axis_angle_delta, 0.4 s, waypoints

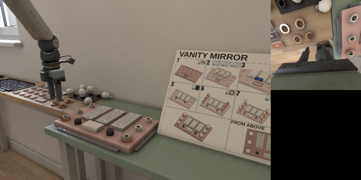R 258 443 784, 0 -1 -100, 67 -74 0, 45. Base. Camera 489 -390 1061, 12 95 -30, 99 -13 -1

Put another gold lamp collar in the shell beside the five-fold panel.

position: 1.2 4.1 -1.8; rotation: 0.95 -0.31 0.07 0.4
base: 0.0 0.0 0.0
